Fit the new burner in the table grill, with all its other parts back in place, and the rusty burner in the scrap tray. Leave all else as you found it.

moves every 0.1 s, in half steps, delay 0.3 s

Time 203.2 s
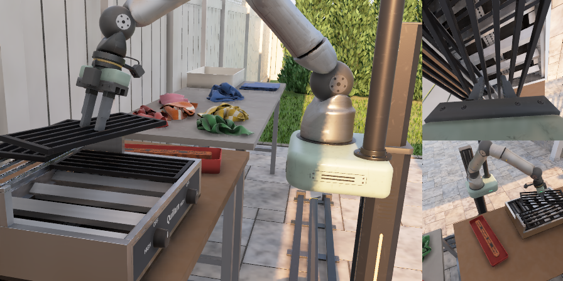C515 R442558476479594472581501442036e522467541

R572508443500534500500
R566510445500534500500
R558514450498532500500
R545518457498532500500
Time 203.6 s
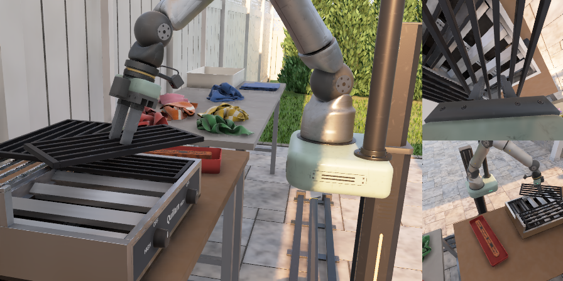C515 R459561462473594478562500422036e534461528

R528526468498534500500
R510530475498534500500
R489532483500532500500
R471532486500532500500
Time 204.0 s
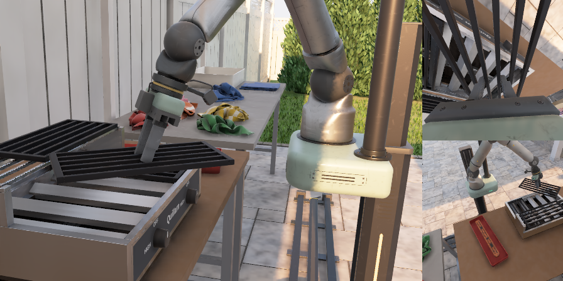C515 R472566451468594487538500407036e543461514

R447530488500534500500
R425526487498534502500
R407518489498528502500
R401508491500522502500
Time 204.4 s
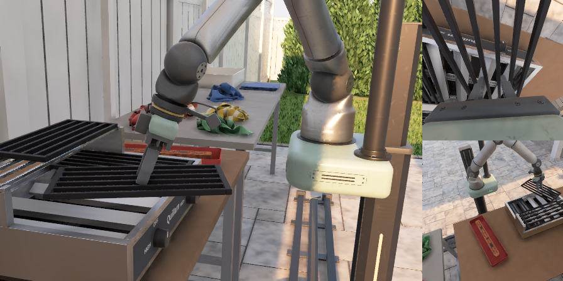C515 R470576446466594496510500401036e542469502

R403498493498518502500
R415494492498512504500
R435490495500508504500
R456488497
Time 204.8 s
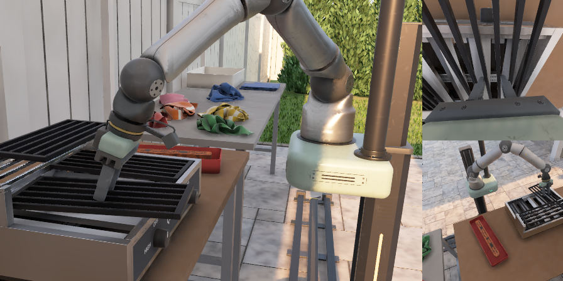C515 R450582444467594505486500401036e531486494

R476486498498502504500
R490486499
hold
R502490498
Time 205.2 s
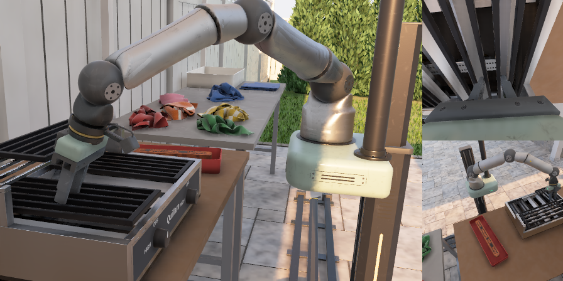C515 R435583443467594507479500402036e522500493

hold
hold
R502500498
R500508494
R499512492502500500500
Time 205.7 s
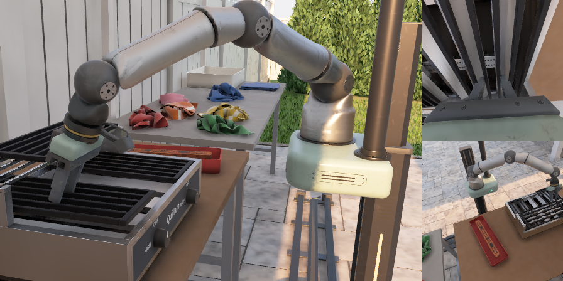C515 R434583442466594507478499402036e521501493

R500508494
R502506494500500502500
R500504494
R500500496
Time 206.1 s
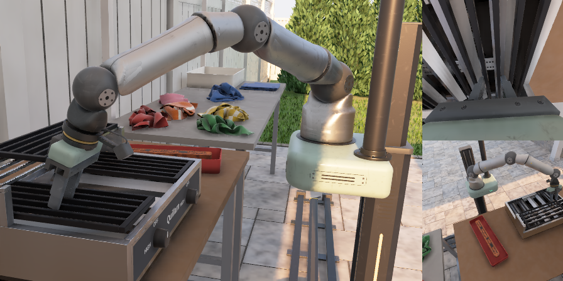C515 R433586441467594508478500402036e520504492

hold
hold
R502500500500500500510
hold
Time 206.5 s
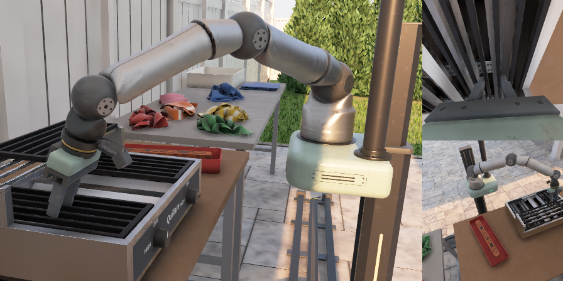C515 R433589440466594508478500403036e520507491

hold
hold
hold
hold
